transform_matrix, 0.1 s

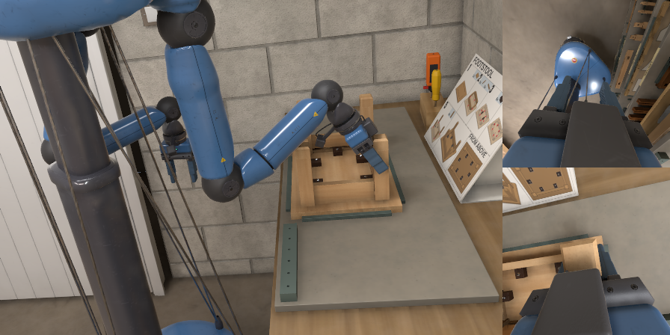R 449 -407 140, 34 -40 -85, -76 -65 0, 40. L 242 157 39, 0 0 -100, 57 -82 0, 56. Base. Camera -554 -1066 753, 59 67 -44, 70 -70 -13
right matrix: 0.550 -0.763 0.339 0.449 -0.648 -0.646 -0.404 -0.407 0.527 0.002 -0.850 0.140; gripper: 0.040
left matrix: 0.823 0.568 -0.002 0.242 0.568 -0.823 -0.002 0.157 -0.002 0.000 -1.000 0.039; gripper: 0.056
base: 0.000 0.000 0.000

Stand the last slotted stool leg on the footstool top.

right matrix: 0.549 -0.764 0.340 0.449 -0.648 -0.646 -0.404 -0.407 0.528 0.002 -0.849 0.135; gripper: 0.030
left matrix: 0.823 0.568 -0.001 0.242 0.568 -0.823 -0.002 0.157 -0.002 0.001 -1.000 0.039
